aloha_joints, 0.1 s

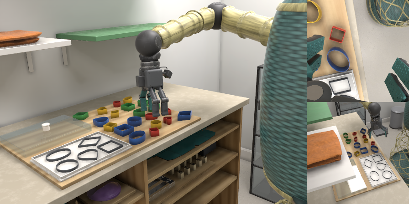R joints 102 36 80 124 -76 -76 35, 544 1 113, -11 12 -99, -76 63 16, 112. Torso joints 562. Camera 47 834 469, 49 -82 -31, -86 -50 -4
[1.788, 0.631, 1.400, 2.161, -1.328, -1.330, 0.604, 1.00, 0.562]

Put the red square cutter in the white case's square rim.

[1.782, 0.637, 1.395, 2.167, -1.402, -1.386, 0.653, 1.00, 0.563]
